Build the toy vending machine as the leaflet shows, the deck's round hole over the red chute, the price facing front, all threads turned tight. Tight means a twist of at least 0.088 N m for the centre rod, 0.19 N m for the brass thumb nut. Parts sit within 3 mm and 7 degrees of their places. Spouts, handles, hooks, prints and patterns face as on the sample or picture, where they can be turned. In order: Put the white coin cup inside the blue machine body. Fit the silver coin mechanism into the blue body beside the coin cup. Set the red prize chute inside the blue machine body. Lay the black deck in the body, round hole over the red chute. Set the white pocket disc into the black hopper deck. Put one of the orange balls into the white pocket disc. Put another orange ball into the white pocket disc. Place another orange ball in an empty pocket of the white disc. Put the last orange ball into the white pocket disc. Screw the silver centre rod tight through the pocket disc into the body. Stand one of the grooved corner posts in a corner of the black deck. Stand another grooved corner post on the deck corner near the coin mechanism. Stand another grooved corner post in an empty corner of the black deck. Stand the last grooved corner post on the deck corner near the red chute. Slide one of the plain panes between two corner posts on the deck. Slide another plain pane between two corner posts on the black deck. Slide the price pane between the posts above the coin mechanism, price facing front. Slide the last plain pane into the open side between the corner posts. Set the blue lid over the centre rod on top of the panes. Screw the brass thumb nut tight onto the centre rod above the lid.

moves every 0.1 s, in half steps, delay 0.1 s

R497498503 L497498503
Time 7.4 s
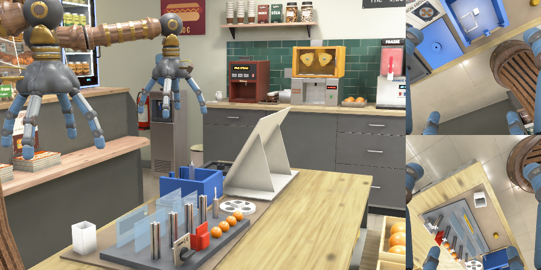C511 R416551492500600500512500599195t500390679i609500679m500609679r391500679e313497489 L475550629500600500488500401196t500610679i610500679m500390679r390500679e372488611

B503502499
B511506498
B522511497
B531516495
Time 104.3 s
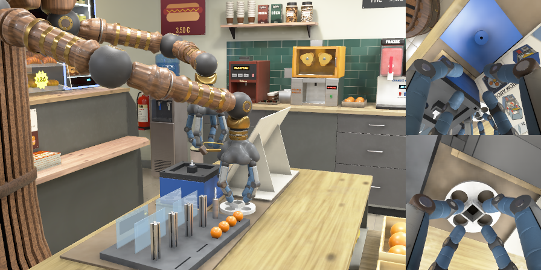C511 R528613582500600500573500569048t500466679i534500679m500534679r466500678e441510532 L506584644500600500542500591054t500536679i537500679m500463679r464500679e464495741

L535528605e471510556
L535528605e471510550
L534528604e472512543
L534530604e473510541
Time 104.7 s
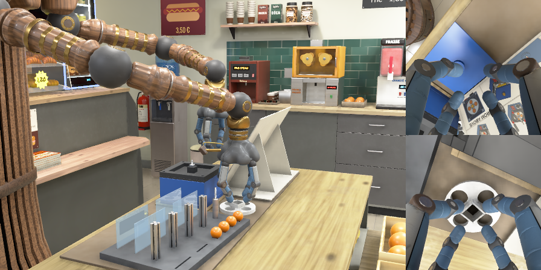C511 R528612582500600500573500569048t500466679i534500679m500534679r466500678e441510532 L515591668500600500542500591054t500536679i537500679m500463679r464500679e457497754

L531530598500498500500e474510536
L530530591e478514527
L524532574e484516515
L519532557
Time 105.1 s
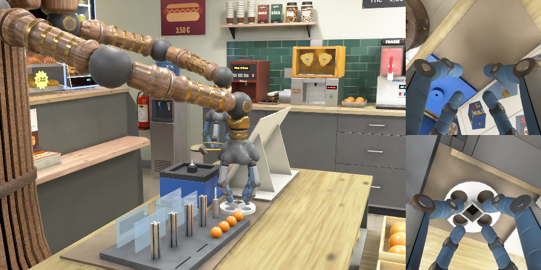C511 R528613582500600500573500569048t500466679i534500679m500534679r466500678e441510532 L522599689499600499541501591054t500536679i537500679m500463679r464500679e451499762

L509526535
L504520516
L500512503
hold
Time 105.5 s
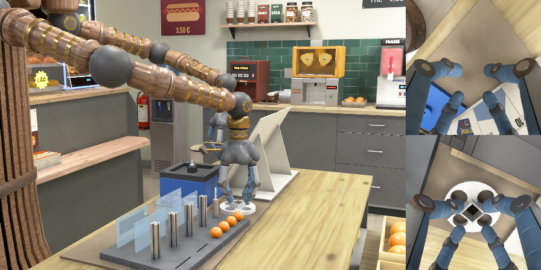C511 R528613582500600500573500569048t500466679i534500679m500534679r466500678e441510532 L525605696499600499541501591054t500536679i537500679m500463679r464500679e449502762

hold
hold
hold
L497498497
R496498496 L497498494
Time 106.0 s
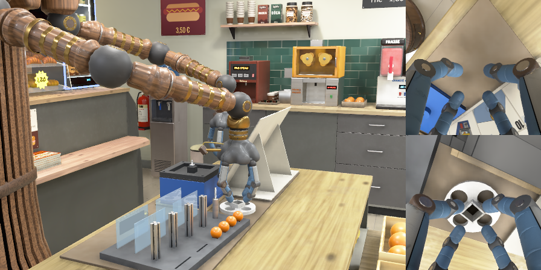C511 R528613582500600500573500569048t500466679i534500679m500534679r466500678e441510532 L525605696500600500541501591054t500536679i537500679m500463679r464500679e449502762

hold
hold
hold
R497510497
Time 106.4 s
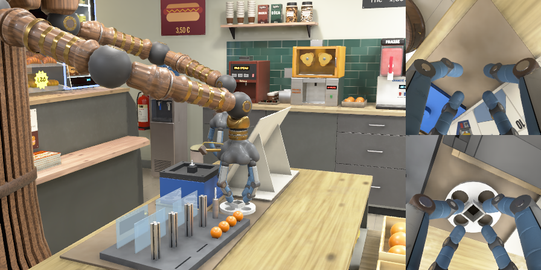C511 R528613582500600500573500569048t500466679i534500679m500534679r466500678e441510532 L525605696500600500541500591054t500536679i537500679m500463679r464500679e450502762

R497520497
R496522499
R496516499499500499500
R496510499
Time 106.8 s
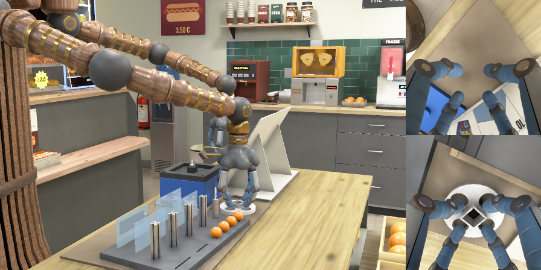C511 R528617582500600500573500569048t500466679i534500679m500534679r466500678e440513533 L525605696500600500541501591054t500536679i537500679m500463679r464500679e450502762

R497502500
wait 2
Rt500503500i498500500m500497500r502500500
Rt500508500i492500500m500491500r508500500
Rt500512500i489500500m500488500r511500500
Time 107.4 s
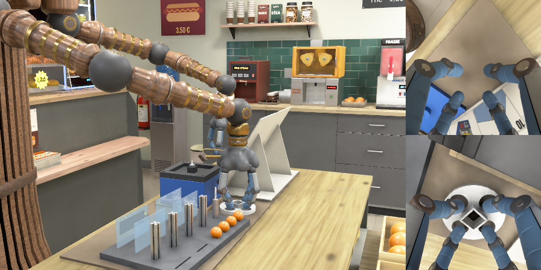C511 R528618582500600500573500569046t500467679i533500679m500533679r467500678e440513534 L525605696500600500541501591054t500536679i537500679m500463679r464500679e450502762

Rt500505500i495500500m500498499r505500500
Rt500505498i492500497m500491496r508500497
Rt500510494i485500492m500483491r515500492
Rt500517490i476500486m500474485r523500486
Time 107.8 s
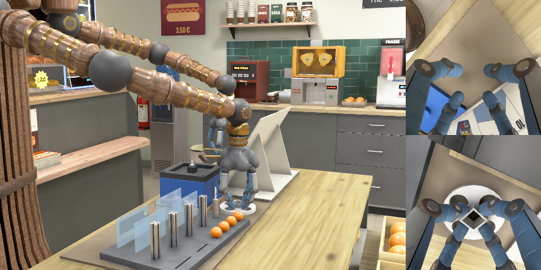C511 R528618582500600500573500569031t500475679i526500678m500526678r475500678e440513534 L525605696500600500541501591054t500536679i537500679m500463679r464500679e450502762

Rm500475486
R497496497
R497484497m500476487r521500488
R496466499e507482499
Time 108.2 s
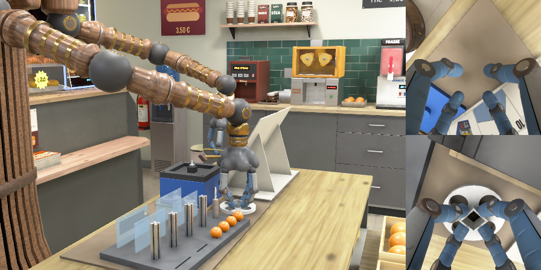C511 R528617582500600500573500569029t500476678i524500677m500524678r476500677e440513533 L525605696500600500541501591054t500536679i537500679m500463679r464500679e450502762

R496446499e507470493
R499428499e506466489
R497412500e506460486
R491404503501498501500e506456483
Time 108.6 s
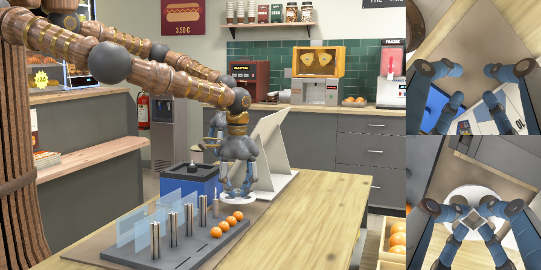C511 R528604582501600500573500569029t500476678i524500677m500524678r476500677e441505528 L525605696500600500541501591054t500536679i537500679m500463679r464500679e450502762

R476408512501492501500e503456480
R456418523500488500500
R433430537500482500500
R413444548501474501500e490478476
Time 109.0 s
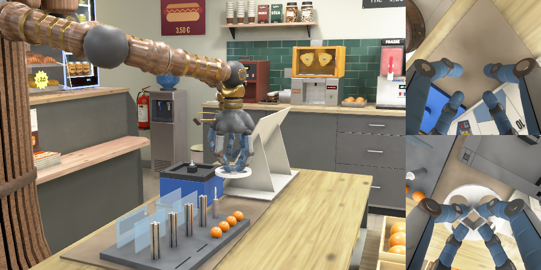C511 R521585586501600500568499574029t500476678i524500677m500524678r476500677e439496520 L525605696500600500541501591054t500536679i537500679m500463679r464500679e450502762

R402462557500470503500e493486484
R403476558500470503500e495490489
R413496551500474503500
R429510541500478503500
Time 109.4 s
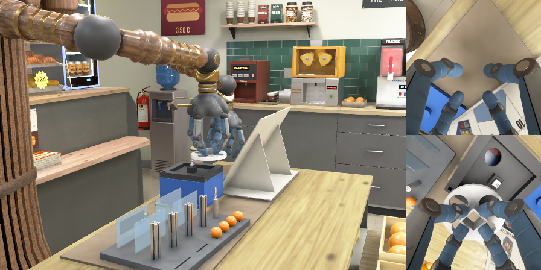C511 R501578598501600500550500587029t500476678i524500677m500524678r476500677e437493516 L524605696500600500541501591054t500536679i537500679m500463679r464500679e450502762

R451524528501486501500
R473530515501492501500
R486530505
R494524500
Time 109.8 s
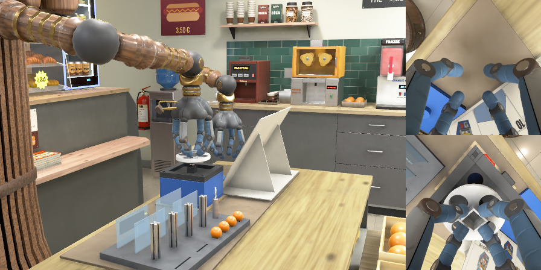C511 R492583604501600500542500591029t500476678i524500677m500524678r476500677e436497517 L525605696500600500541501591054t500536679i537500679m500463679r464500679e450502762

R496514499501500501500e503504506
Re503496503
hold
R499498499
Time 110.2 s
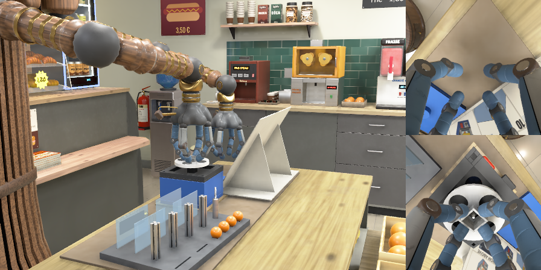C511 R492586604500600500542500591029t500476678i524500677m500524678r476500677e436497517 L525605696500600500541500591054t500536679i537500679m500463679r464500679e450502762

hold
hold
R499502499
R499506499
R497508500
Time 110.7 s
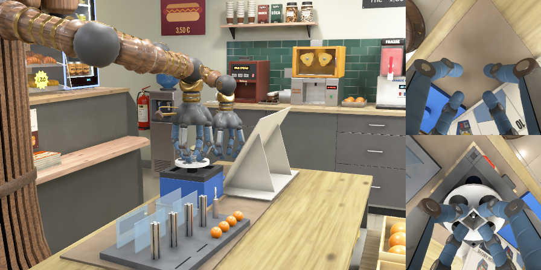C511 R492587604500600500542500591029t500476678i524500677m500524678r476500677e436498517 L525605696500600500541501591054t500536679i537500679m500463679r464500679e450502762

R497508497
R497508497
R497510497
R497510500
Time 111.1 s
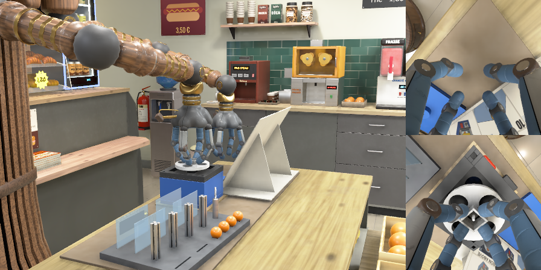C511 R492589604500600500542500591029t500476678i524500677m500524678r476500677e436499517 L525605696500600500541501591054t500536679i537500679m500463679r464500679e450502762

R497508500
R497508497
R497510497t500516491m500477487r520500489
R496510499
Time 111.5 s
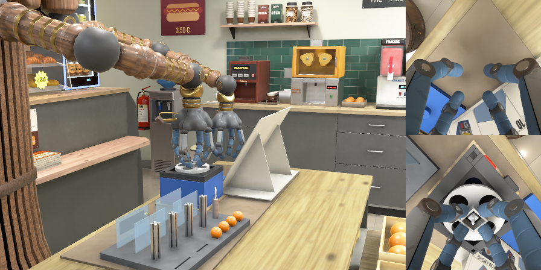C511 R492592604500600500542500591029t500476678i524500677m500524678r476500677e436501518 L525605696500600500541501591054t500536679i537500679m500463679r464500679e450502762

R496510499
R499506499
R499502499
hold
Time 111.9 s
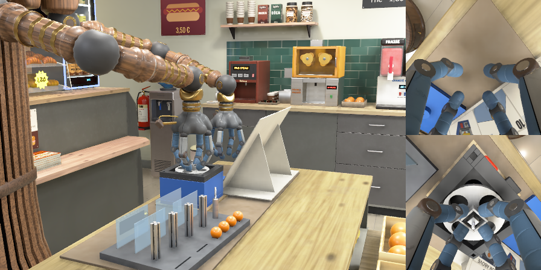C511 R492593604500600500542500591028t500476678i524500677m500524678r476500677e436502518 L525605696500600500541500591054t500536679i537500679m500463679r464500679e450502762

hold
Rt500509496i487500494m500487494r512500495
Rt500501500i499500500m500499500r501500500
Rt500499500i501500500m500501500r499500500
Rt500499500i501500500m500501500r499500500
Rt500498499i502500499m500501499r498500499
Rt500498499i502500499m500502499r498500499
Rt500493500i507500500m500507500r493500500
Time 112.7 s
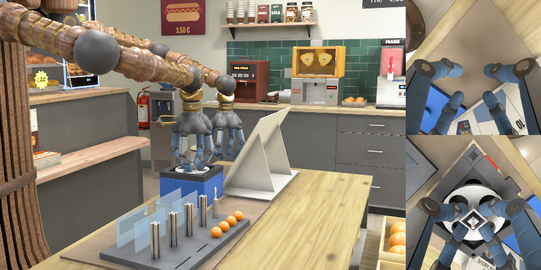C511 R492594604500600500542500591033t500474678i527500677m500527678r473500677e436502518 L525605696500600500541501591054t500536679i537500679m500463679r464500679e450502762

Rt500493501i507500501m500508501r493500501
Rm500506501
Rr497500501
R497492497i501500501
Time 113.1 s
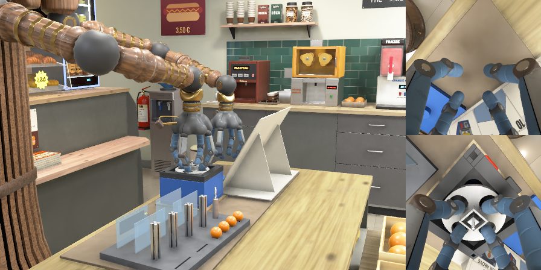C511 R492594604500600500542500591048t500467678i533500678m500534678r467500678e436502518 L525605696500600500541501591054t500536679i537500679m500463679r464500679e450502762

R497482497r499500501
R499470499
R499460496500502500500t500499500
R504458487500506500500e503476494
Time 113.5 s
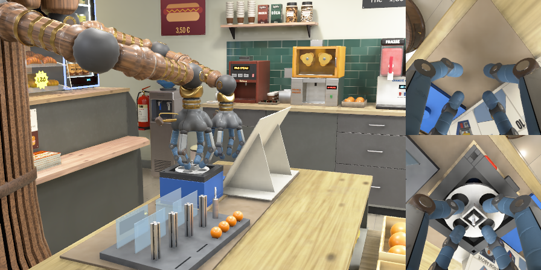C511 R492589604500600500542500591048t500466679i534500679m500534678r466500679e436499517 L525605696500600500541501591054t500536679i537500679m500463679r464500679e450502762

R515462469500514500500
R523470458500520500500
R525484451500524500500
R523494455500520500500
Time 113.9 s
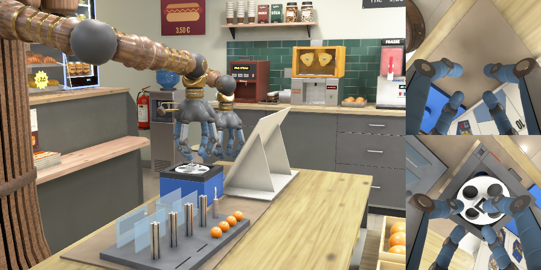C511 R496582597500600500552500585049t500466679i534500679m500534678r466500679e434495513 L525605696500600500541501591054t500536679i537500679m500463679r464500679e450502762

R515500469500514500500
R507502482500508500500
hold
R499500499
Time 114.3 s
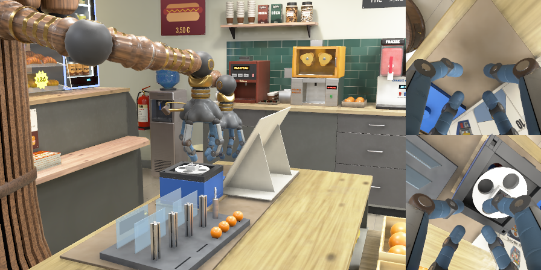C511 R500582591500600500560500580049t500466679i534500679m500534678r466500679e433496512 L525605696500600500541500591054t500536679i537500679m500463679r464500679e450502762

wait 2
Rt500497501i504500502m500503501r496500502
Rt500481506i523500506m500519506r477500507
Rt500456507i571500502m500546507r434500503
Rt500440502i597500484m500564501r408500487
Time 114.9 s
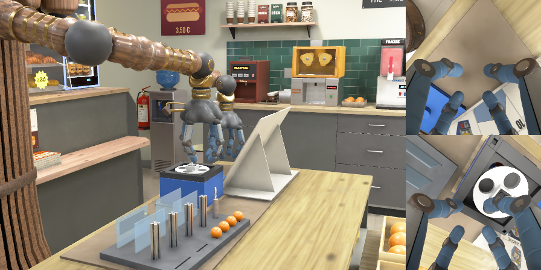C511 R500582591500600500560500580069t500455682i546500683m500544682r454500684e433496512 L525605696500600500541500591054t500536679i537500679m500463679r464500679e450502762

Rt500445495i580500479m500558495r421500479
Rt500466493i549500475r453500480
Rt500484495i521500485r481500489
Rr486500489
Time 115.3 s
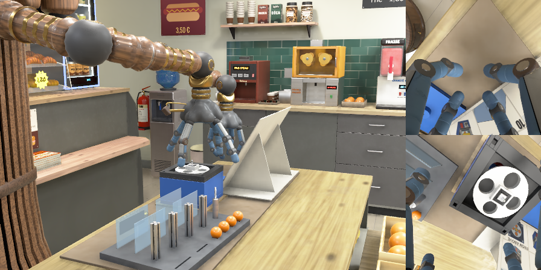C511 R500582591500600500560500580194t500393680i638500665m500607680r365500667e433496512 L525605696500600500541500591054t500536679i537500679m500463679r464500679e450502762

Ri506500495r493500494
Rr495500496
R499496496500502500500t500511500m500495499r494500495
R503494489500506500500t500514500m500490499
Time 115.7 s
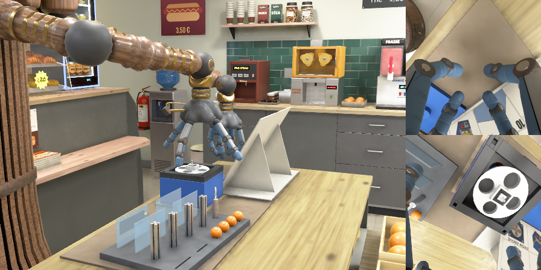C511 R500582591500600500560500580195t500390679i645500658m500609679r358500662e433496512 L525605696500600500541500591054t500536679i537500679m500463679r464500679e450502762

R507494482500510500500m500489499
R509496478501510499500t500507500m500489500
R512496475500512497500t500505500m500488500e500494497
R515496469499514499500t500505500m500488500
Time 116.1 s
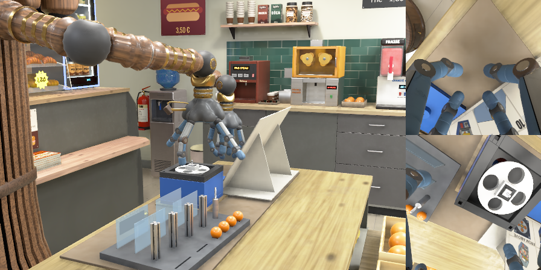C511 R502581587500600500566500575171t500405679i646500658m500596679r355500659e432495510 L525605696500600500541501591054t500536679i537500679m500463679r464500679e450502762

R519498465500516500500t500505500m500488500
R522500459500520500500t500507500m500488500
R525502454500522500500t500507500m500488500
R526506449500524500500t500508500m500488500
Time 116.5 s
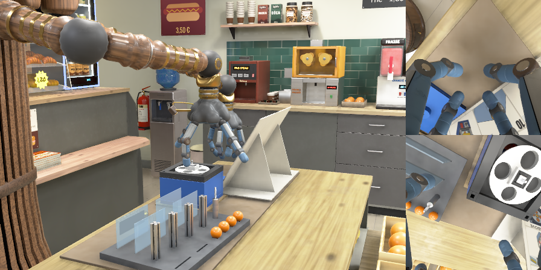C511 R507581579500600500576500565149t500412679i646500658m500581679r355500659e430496508 L525605696500600500541500591054t500536679i537500679m500463679r464500679e450502762

R528510445500526500500t500508500m500488500e496506499
R529512444499526499500t500508500m500488500e497506500
R531514445499526499500t500508500m500488500e501508504
R531518445500526500500t500508500m500488500e501512507
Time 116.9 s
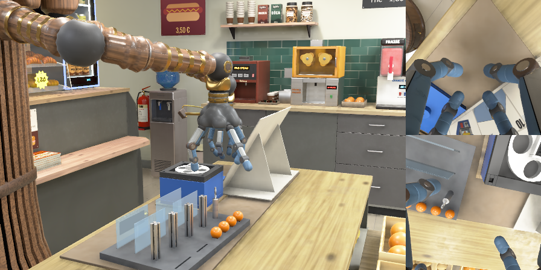C511 R514584567500600500587500549125t500422679i646500658m500567679r355500659e429497507 L525605696500600500541500591054t500536679i537500679m500463679r464500679e450502762

R529518447499526499500t500508500m500488500e503512509
R526520452499522499500t500511500m500488500e505510511
R522524459499520499500t500512500m500488500
R518528463500518497500t500512500m500488500
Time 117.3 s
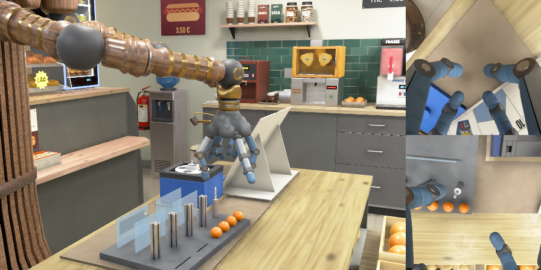C511 R521589556499600500595501532100t500434679i646500658m500553679r355500659e429499508 L525605695500600500541500591054t500536679i537500679m500463679r464500679e450502762

R513536470500514497500t500512500m500488500
R512542475499512499500t500512500m500488500
R510546482499510499500t500512500m500488500
R506550486500506500500t500512500m500489500 L497498500
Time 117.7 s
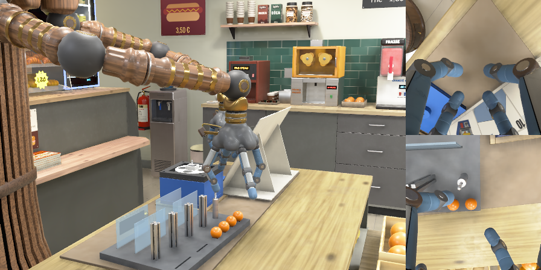C511 R524598549500600500598500521071t500449679i646500658m500539679r355500659e429505511 L525605695500600500541500591054t500536679i537500679m500463679r464500679e450502762

R502544490500504500500t500512500m500494500e508522523
R499534496t500513500m500496500e511512520
R499520499e507510516
R499508499t500503498i499500501m500492497r500500499
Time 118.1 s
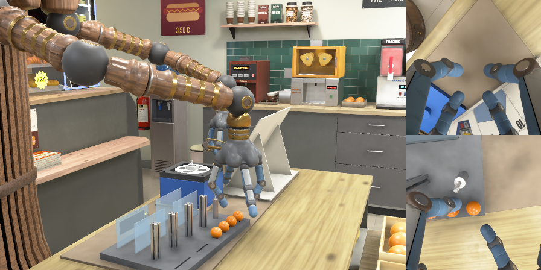C511 R525607548499600500598501519047t500464679i646500658m500531679r355500659e430508513 L525605696500600500541500591054t500536679i537500679m500463679r464500679e450502762

Rt500502500i500500499m500499500r499500499
Rt500503499i499500500m500496498
Rt500509497i496500503m500491496r500500499
R497502500t500501501i502500499m500503501r497500497
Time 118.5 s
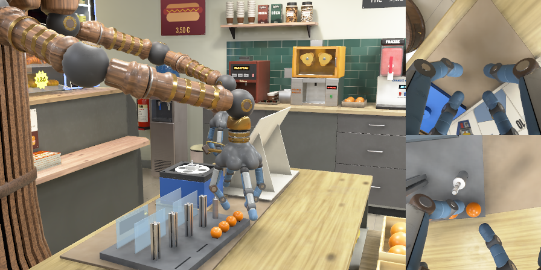C511 R525608548500600500598500519039t500468678i644500658m500527678r357500660e430509513 L524605696500600500541500591054t500536679i537500679m500463679r464500679e450502762

R496508501t500500501i502500499r496500496
R496516501r495500496
R497522500r495500496
R496524499r495500496
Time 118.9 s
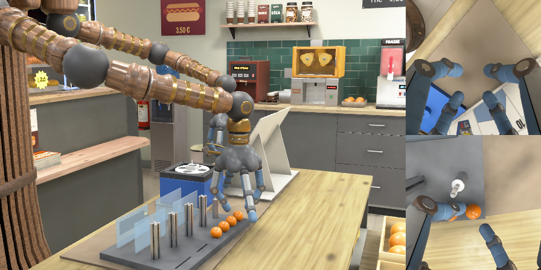C511 R525611548500600500598500519040t500470679i646500657m500530679r357500660e430511515 L524605696500600500541500591054t500536679i537500679m500463679r464500679e450502762

R496518499r498500498
R497510500
R497502500
hold
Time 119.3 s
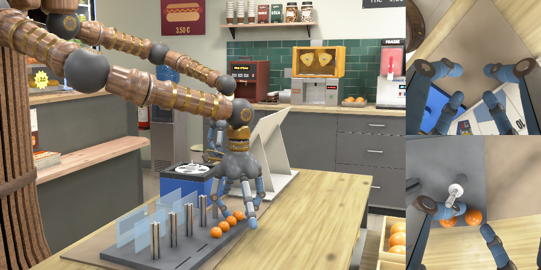C511 R525614548500600500598500519041t500470679i646500658m500530679r354500658e430512516 L524605696500600500541500591054t500536679i537500679m500463679r464500679e450502762

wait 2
Rt500505500m500495500
Rt500510500m500489500
Rt500501500m500497499
Rt500505498i498500502m500490496r504500503
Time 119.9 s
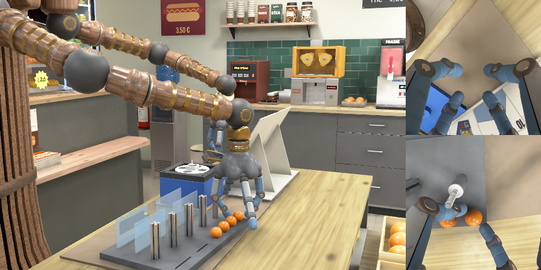C511 R525614548500600500598500519029t500476679i646500658m500524679r354500658e430512516 L524605696500600500541500591054t500536679i537500679m500463679r464500679e450502762

Rt500503500i500500499m500496500r500500499
Rm500497501r499500499
Rt500500499i501500499m500499499r498500498
Rt500503497i500500499m500491494r502500502
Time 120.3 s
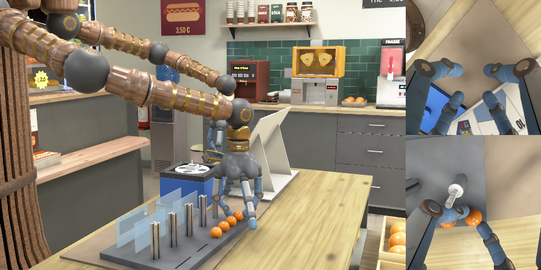C511 R525614548500600500598500519025t500478679i642500661m500522680r355500657e430512516 L524605696500600500541500591054t500536679i537500679m500463679r464500679e450502762

Rt500508495i497500502m500484490r507500506
Rt500510495i493500505r508500506
R497492500t500511495i494500505r508500506
R497480500i496500503r508500506
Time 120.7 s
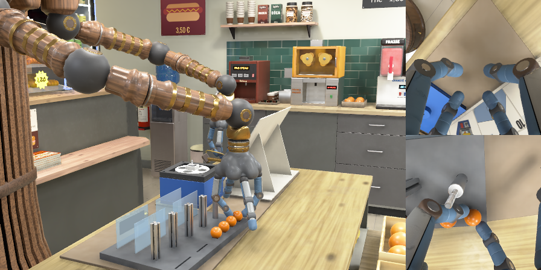C511 R525614548500600500598500519023t500477678i633500668m500520677r361500663e430512515 L525605696500600500541500591054t500536679i537500679m500463679r464500679e450502762

R497462500i499500501r508500505
R497446500i499500500r508500505e504472493
R497434511499502499500r508500505e511464495
R495430530499506499500r507500504e514466500
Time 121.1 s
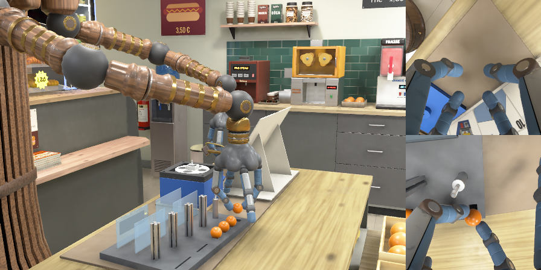C511 R525605548500600500598500518022t500478678i629500671m500520677r370500669e430506512 L524605696500600500541500591054t500536679i537500679m500463679r464500679e450502762

R491430554497510500500i495500503r507500504
R488432579496514501500i493500504r507500504
R482440596496518501500e533474534
R473452604494520500500i496500502r506500503e531480537
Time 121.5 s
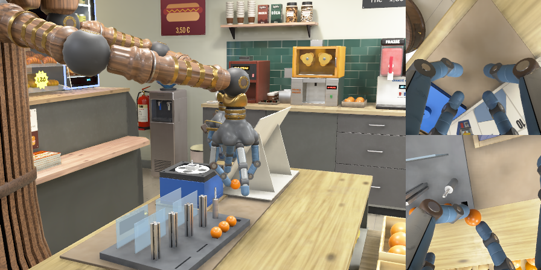C511 R523590562501600497600500509022t500478678i624500674m500520677r378500674e434499514 L524605695500600500541500591054t500536679i537500679m500463679r464500679e450502762

R464462607494522500500i496500502r505500503e530490543
R456474607494522500500e532496547
R448486604494522503500e530498549
R441494600494522503500i497500501
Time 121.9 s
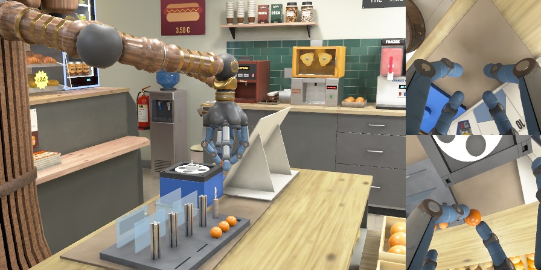C511 R515583586500600492600499492022t500478678i620500676m500520677r383500677e440497522 L524605696500600500541501591054t500536679i537500679m500463679r464500679e450502762

R438500594496520501500
R435506582496518501500
R441510566496516501500i498500501e516516543
R451514550497514503500e511510531
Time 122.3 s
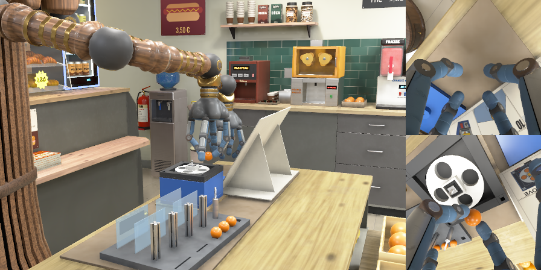C511 R502584606498599487597499477022t500478678i617500676m500520677r384500677e443500531 L524605696500600500541501591054t500536679i537500679m500463679r464500679e450502762

R464516532499510501500e507514524
R479516515
R490514504
R496506499501500501500
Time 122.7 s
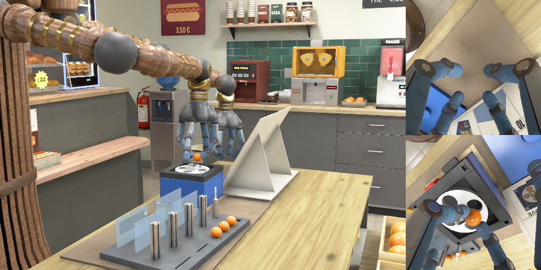C511 R496587612497599486596499471022t500478678i616500677m500520677r384500677e444503534 L524605696500600500541501591054t500536679i537500679m500463679r464500679e450502762

hold
hold
hold
R497504500
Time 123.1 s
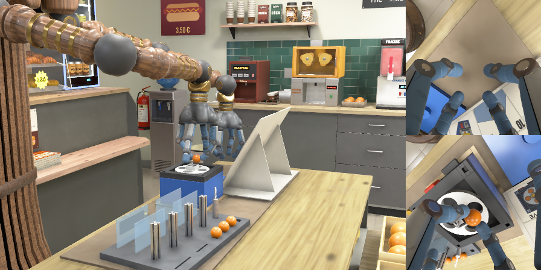C511 R496588612496599486596500471022t500478678i616500677m500520677r384500677e444503534 L524605696500600500541501591054t500536679i537500679m500463679r464500679e450502762

R500512500
R499514499
R497514497
R497512497
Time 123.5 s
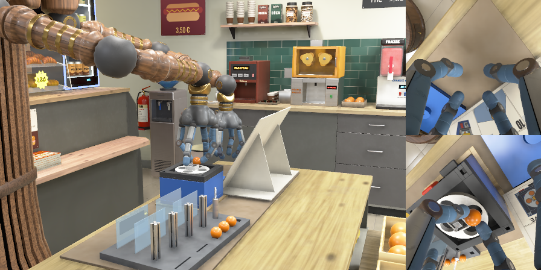C511 R496591612496599486596500471022t500478678i616500677m500520677r384500677e444505534 L525605696500600500541501591054t500536679i537500679m500463679r464500679e450502762

R499510499
R499506499
hold
R496500499
